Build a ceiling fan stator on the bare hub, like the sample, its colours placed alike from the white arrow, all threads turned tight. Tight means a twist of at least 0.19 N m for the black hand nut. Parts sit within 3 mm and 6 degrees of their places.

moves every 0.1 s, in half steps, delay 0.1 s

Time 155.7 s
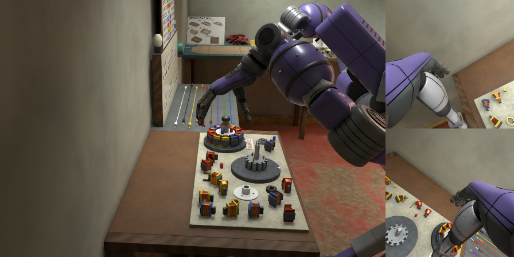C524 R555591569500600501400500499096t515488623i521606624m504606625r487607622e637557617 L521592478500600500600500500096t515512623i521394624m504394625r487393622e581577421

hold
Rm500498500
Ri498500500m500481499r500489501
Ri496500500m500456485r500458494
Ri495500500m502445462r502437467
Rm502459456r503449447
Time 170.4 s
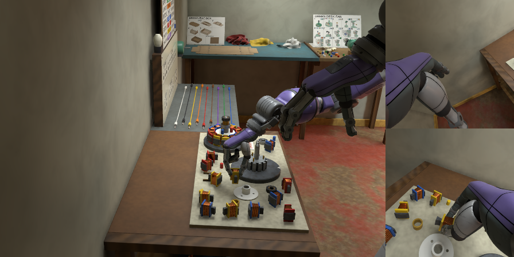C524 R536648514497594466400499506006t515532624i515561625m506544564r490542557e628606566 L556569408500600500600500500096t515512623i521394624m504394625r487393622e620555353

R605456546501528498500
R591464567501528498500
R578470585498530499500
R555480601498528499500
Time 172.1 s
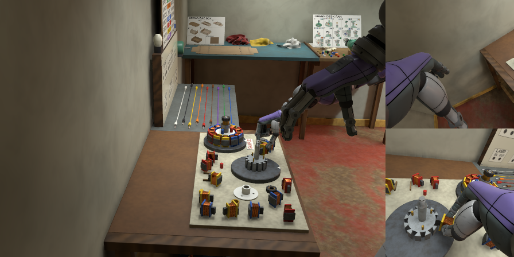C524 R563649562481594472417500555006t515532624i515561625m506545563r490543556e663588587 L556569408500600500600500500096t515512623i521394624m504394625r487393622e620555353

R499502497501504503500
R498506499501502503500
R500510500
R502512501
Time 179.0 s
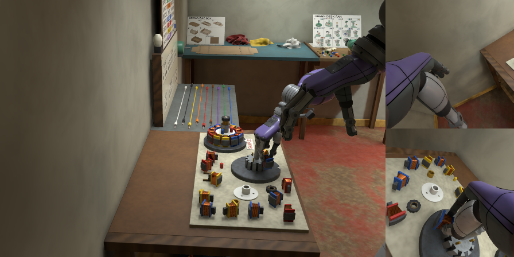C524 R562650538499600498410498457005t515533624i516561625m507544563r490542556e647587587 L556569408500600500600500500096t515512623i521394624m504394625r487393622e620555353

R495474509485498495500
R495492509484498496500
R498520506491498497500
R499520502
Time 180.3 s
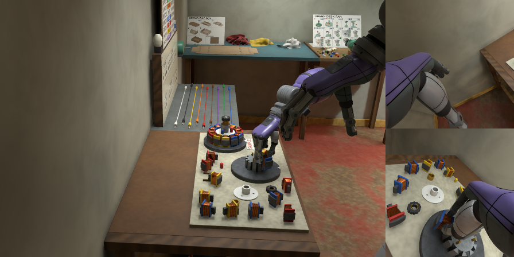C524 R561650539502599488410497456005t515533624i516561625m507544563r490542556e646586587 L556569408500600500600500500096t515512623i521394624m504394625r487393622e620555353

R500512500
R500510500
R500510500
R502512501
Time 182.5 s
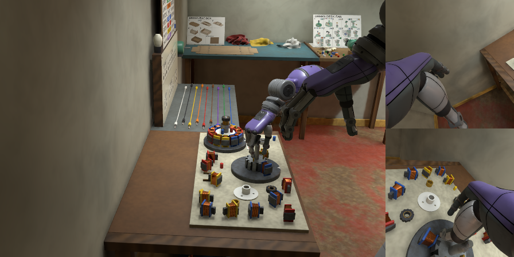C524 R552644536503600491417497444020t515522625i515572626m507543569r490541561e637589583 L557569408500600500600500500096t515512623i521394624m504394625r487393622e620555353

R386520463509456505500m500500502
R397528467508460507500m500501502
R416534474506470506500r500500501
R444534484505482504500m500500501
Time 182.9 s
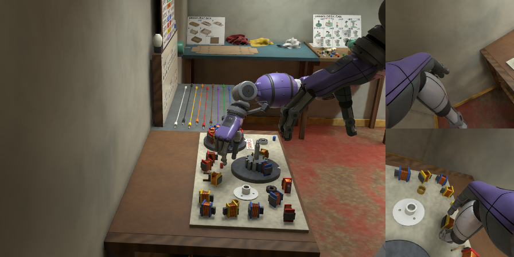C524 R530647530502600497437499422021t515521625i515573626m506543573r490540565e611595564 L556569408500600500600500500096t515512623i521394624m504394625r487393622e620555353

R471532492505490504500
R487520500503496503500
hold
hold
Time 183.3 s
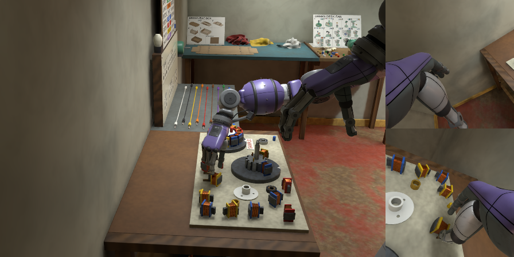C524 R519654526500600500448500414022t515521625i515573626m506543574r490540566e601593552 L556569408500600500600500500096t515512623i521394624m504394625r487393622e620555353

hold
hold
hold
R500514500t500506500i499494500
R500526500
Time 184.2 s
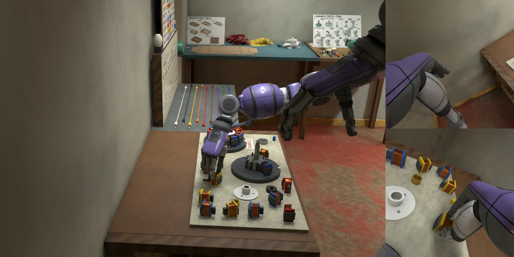C524 R519659527500600500448500415012t515527625i515565626m506543574r490540566e600594550 L556569408500600500600500500096t515512623i521394624m504394625r487393622e620555353

Rt500505500i500498500
Rt500504499i501494498
Rt501509497i502488496m500500498r500500498
Rt501514495i502483494m500500497r500500497
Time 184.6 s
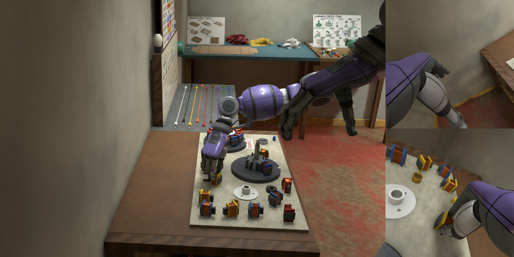C524 R519660527500600500448500415007t515531625i515562627m506543574r490540566e600594549 L556569408500600500600500500096t515512623i521394624m504394625r487393622e620555353

Rm500500497
Rt501515496i503484495m500500497r500500497
R500500500m500500497r500500497
Rm500500497
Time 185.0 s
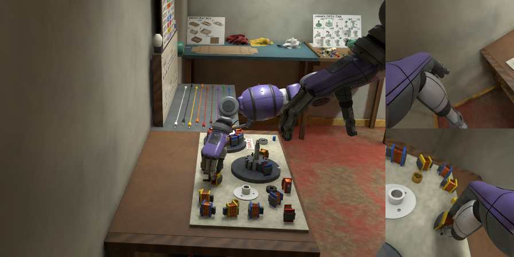C524 R519660527500600500448500415006t515531624i515560626m506544571r490540563e600594549 L556569408500600500600500500096t515512623i521394624m504394625r487393622e620555353

R500498500500502500500m500500497r500500497
R502484501500506500500
R504468501500514500500t502515495m500500497r500501497
R514458507503532499500
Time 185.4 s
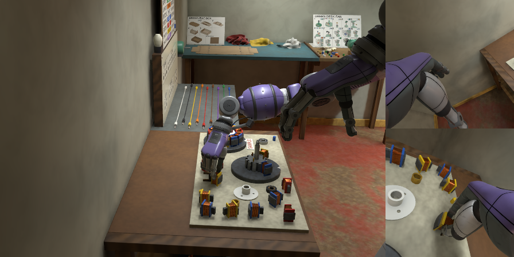C524 R519659527500600500446500416006t515531625i516560626m506544567r490540559e601595550 L556569408500600500600500500096t515512623i521394624m504394625r487393622e620555353

R528456512501550498500m500500497r500501498
R534462512500558500500
R535468510499560502500
R535474510498558499500m500501498r500501499
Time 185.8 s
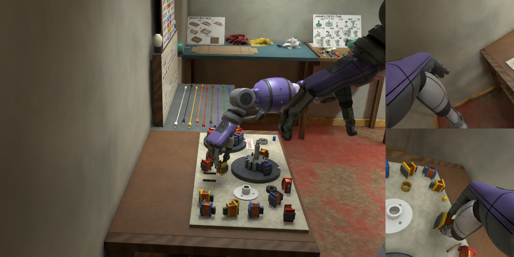C524 R524650529500600501422501438006t515531624i516560626m506544564r490542557e613596564 L556569408500600500600500500096t515512623i521394624m504394625r487393622e620555353

R534480512498558499500
R534482512498560499500
R536482513499560497500
R537484515501560498500
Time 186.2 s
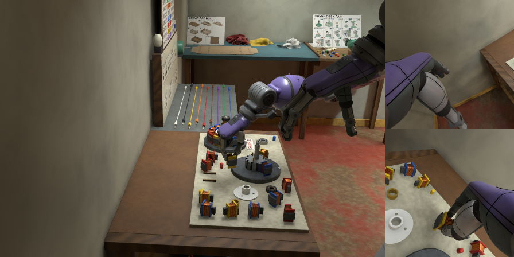C524 R532645532500600500403500478006t515531624i516560626m507545562r490543556e623598570 L556569408500600500600500500096t515512623i521394624m504394625r487393622e620555353

R537488515501560498500
R539492516501560498500
R543496517501560498500
R543510516501558498500
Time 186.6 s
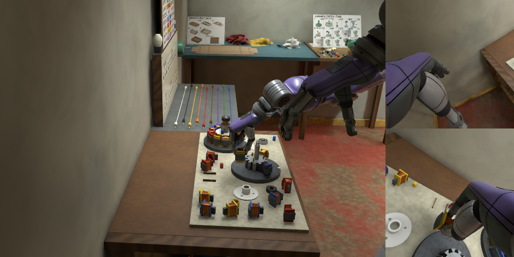C524 R540642535500600500403500523006t515531624i516560626m507545562r490543556e628602570 L556569408500600500600500500096t515512623i521394624m504394625r487393622e620555353

R540524514501554498500e512522483
R524536509501534498500
R509538503501514498500
R502526501
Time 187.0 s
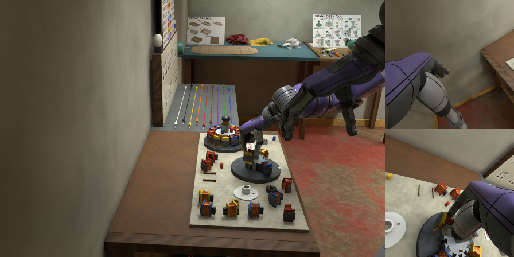C524 R548646538500600500417500556006t515531624i516560626m507545562r490543556e631606567 L556569408500600500600500500096t515512623i521394624m504394625r487393622e620555353

hold
hold
hold
hold
R500502500501502503500
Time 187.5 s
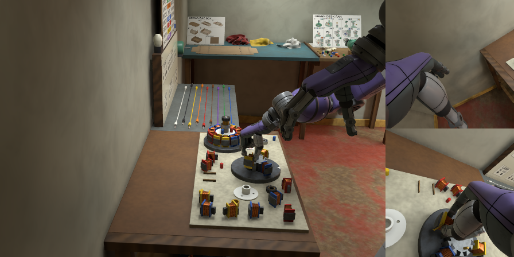C524 R548649539501600500418501557006t515531624i516560626m507545562r490543556e632607566 L556569408500600500600500500096t515512623i521394624m504394625r487393622e620555353

R500502500502504505500
R501506498
R500510500
R500512500t503515496r500501500
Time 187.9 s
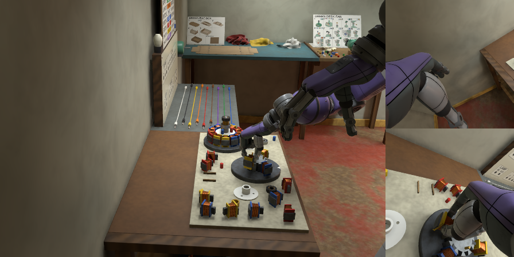C524 R548650538499600501419498559006t515531624i516560626m507545562r490543556e632608565 L556569408500600500600500500096t515512623i521394624m504394625r487393622e620555353

R500510500
R502510501
R502512501
R500512500
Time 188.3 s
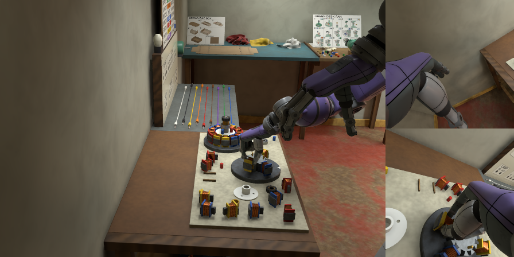C524 R548653539499600501419498559006t515531624i516560626m507545562r490543556e633609565 L556569408500600500600500500096t515512623i521394624m504394625r487393622e620555353

R500512500
R500510500
R500510500
hold
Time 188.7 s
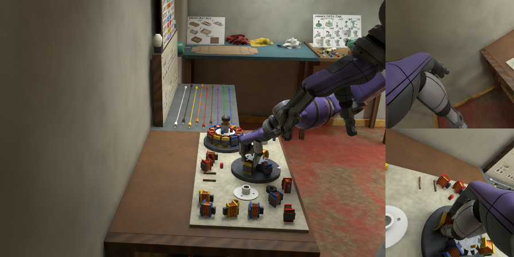C524 R548655539499600501419498559006t515531624i516560626m507545562r490543556e633609565 L556569408500600500600500500096t515512623i521394624m504394625r487393622e620555353

hold
Ri502485495
R500502500t501507498i500493498
Rt500499500i500501500
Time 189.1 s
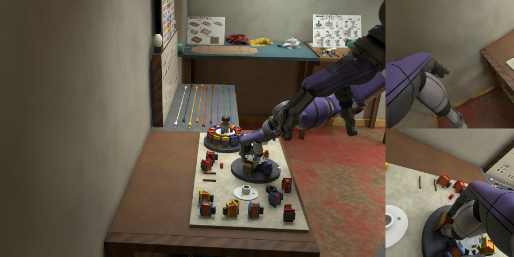C524 R548656539499600501419498559006t515531624i516560626m507545562r490543556e633609564 L556569408500600500600500500096t515512623i521394624m504394625r487393622e620555353

hold
R500498500t500498500i500501500
Rt500498500i500501500
R500494500t501497500i500503500
R500478500t500492500i499509499m500500502r500498504
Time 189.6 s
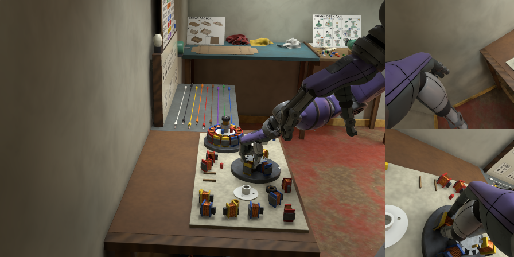C524 R548656539499600501419498559010t515529625i516563626m507545562r490543556e633609564 L556569408500600500600500500096t515512623i521394624m504394625r487393622e620555353

R502464494500498500500i499510499m500499507r500499505
R511454470500492500500t499495500i499507499m500499506r500499505
R521454442501484498500t500499500m500500506r500499505
R530466411499474497500m500500506r500499505e487504489
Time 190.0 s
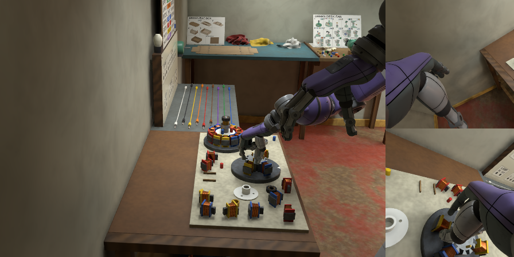C524 R549649536498600501417498556022t515521625i515572625m507544568r490542560e632609565 L556569408500600500600500500096t515512623i521394624m504394625r487393622e620555353

R538482388498466499500r500499504e489512479
R543494381500462500500i500499500m500500502r500499502e490520469
R543502381501460498500m500500501e489522464
R544510378499458497500e488522457
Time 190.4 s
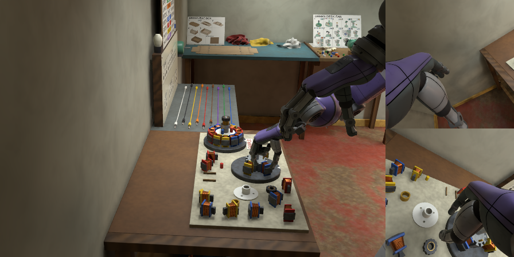C524 R557644514499600501407498536022t515521625i515573625m507544573r490541566e630611561 L556569408500600500600500500096t515512623i521394624m504394625r487393622e620555353

R540516385499462497500e491522454
R536526394498468499500e494522453
R531530413498474499500
R522534444498482499500
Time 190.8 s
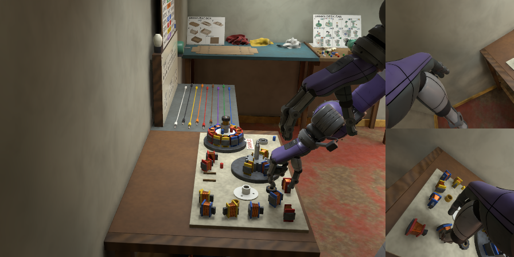C524 R565647491500600501401500511021t515521625i515572625m507544574r490540566e628616551 L556569408500600500600500500096t515512623i521394624m504394625r487393622e620555353

R511532470498492499500
R504520489
R501506498500498500500
R500502500
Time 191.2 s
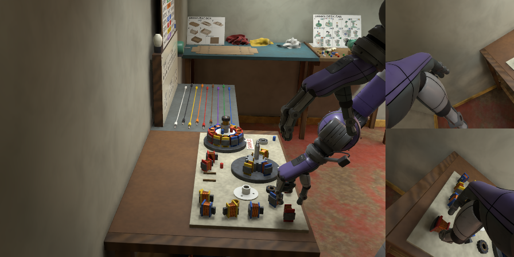C524 R569653480500600500400500500021t515521625i515572625m507544574r490540566e629618546 L556569408500600500600500500096t515512623i521394624m504394625r487393622e620555353

hold
R500502500t500503500i500498500
R497512501500502500500t500506500i500496500
R497524503i500496500
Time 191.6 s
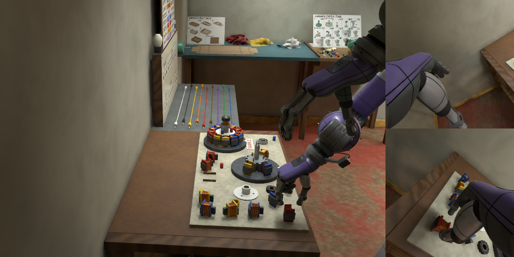C524 R569654480500600500400500499019t515523625i515571625m507544574r490540566e629618547 L556569408500600500600500500096t515512623i521394624m504394625r487393622e620555353

R497526501t500505500i500496500
R500524500t500505500i500496500
R500516500t500505500i500496500
R500508500t500505500i500496500
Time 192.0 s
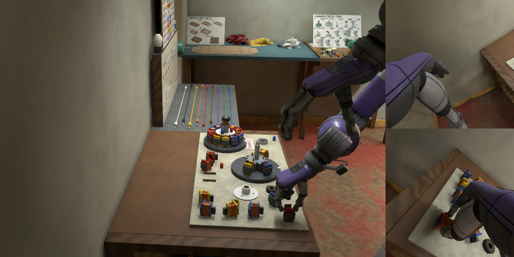C524 R568659480500600500400500500011t515529625i515567625m507544574r490540566e630619546 L556569408500600500600500500096t515512623i521394624m504394625r487393622e620555353

Rt500505500i500496500
Rt500500499i500495500
Rt500504498i500497499
Rt500510497i501492498m500500498r500500498
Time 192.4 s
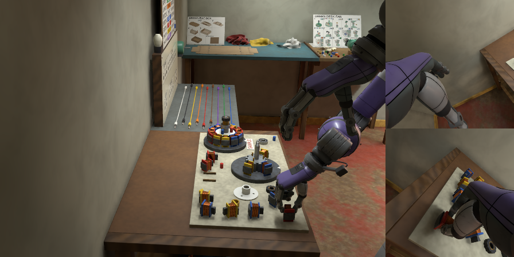C524 R568660480500600500400500500007t515531625i515563626m507544574r490540566e631619546 L556569408500600500600500500096t515512623i521394624m504394625r487393622e620555353

Rt501516495i502488495m500500497r500500497
Ri502487496m500500497
Rm500500497r500500497
Rt502514496i502487496m500500497r500500497
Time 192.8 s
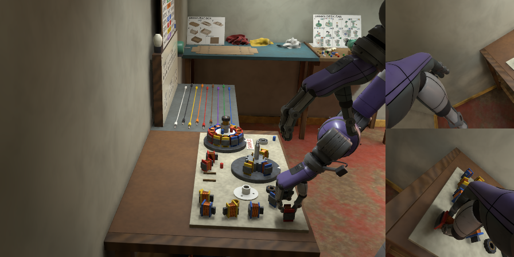C524 R568660480500600500400500500005t515533624i515563625m507544571r490540563e631619546 L556569408500600500600500500096t515512623i521394624m504394625r487393622e620555353

R500496500m500500497
R499482502500498500500m500500497r500501497
R500462506500492500500
R500442523500478500500m500500497r500501497e483470547
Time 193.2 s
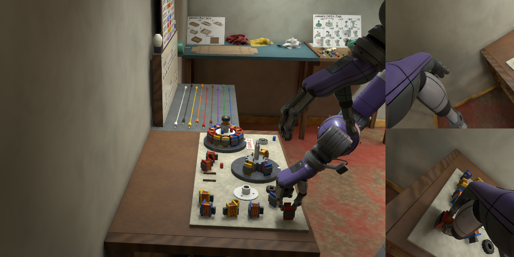C524 R568658481500600500400500498005t515534624i515563625m507544567r490541559e630619546 L556569408500600500600500500096t515512623i521394624m504394625r487393622e620555353

R500430547498464499500e485450582
R501434575498452499500m500500497r500501498e500426613
R503446592500442500500
R503456599500438500500
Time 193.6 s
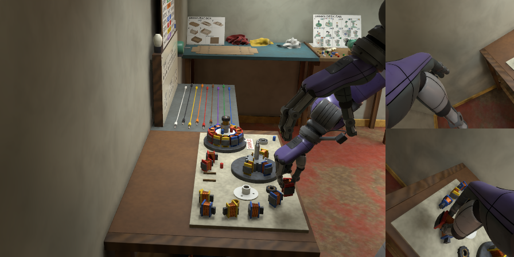C524 R568644493499600500405500469005t515534624i515563625m507544564r490542556e628609562 L556569408500600500600500500096t515512623i521394624m504394625r487393622e620555353

R503468599498438499500t501513496m500501499r500501499
R501476596496440499500
R501482598496438501500
R498488599497440501500
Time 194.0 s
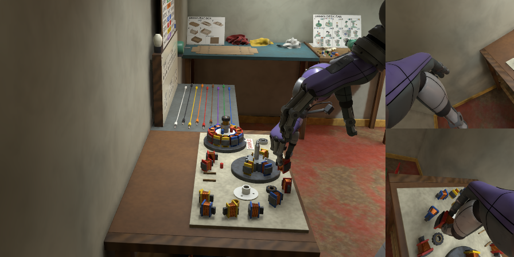C524 R569638511500600500425500434005t515534624i515563625m507545563r490543555e635585585 L556569408500600500600500500096t515512623i521394624m504394625r487393622e620555353

R497494603497442501500
R499504604498442499500
R499514610498440499500
R500532596496446501500
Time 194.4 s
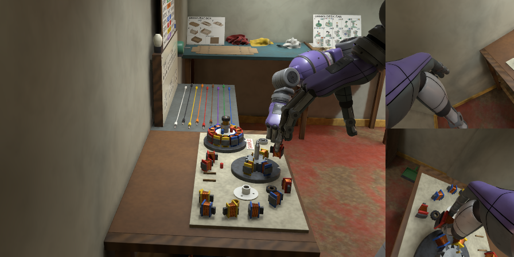C524 R569637536499600499466499406005t515534624i515563625m507545563r490543555e639573591 L556569408500600500600500500096t515512623i521394624m504394625r487393622e620555353

R502550577497456501500
R503556546500474500500
R500548517503490499500
R501528503503496499500
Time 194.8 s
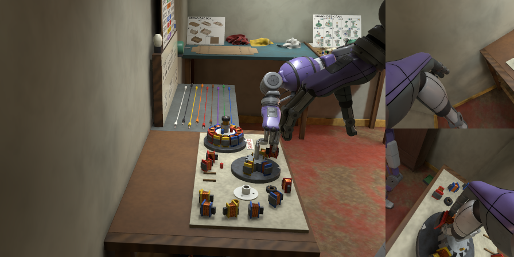C524 R569647549499600496492496400005t515534624i515563625m507545563r490543555e637577589 L556569408500600500600500500096t515512623i521394624m504394625r487393622e620555353

hold
hold
hold
R500502500
R500504500500496500500
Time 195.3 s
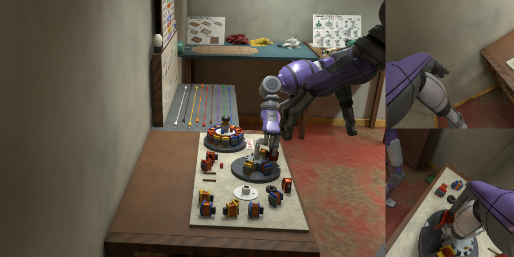C524 R569649550500600497493497400005t515534624i515563625m507545563r490543555e636579587 L556569408500600500600500500096t515512623i521394624m504394625r487393622e620555353

R500506500
R498508499
R500512500
R500512500
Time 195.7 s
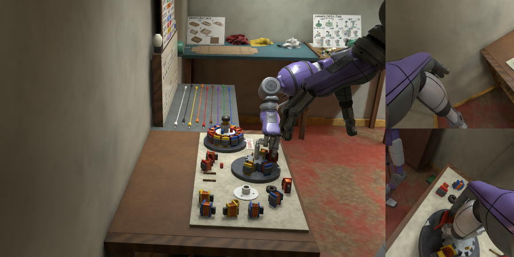C524 R569651549500600497495497400005t515534624i515563625m507545563r490543555e635580587 L556569408500600500600500500096t515512623i521394624m504394625r487393622e620555353

R500510500
R500510500
R500512500
R500512500
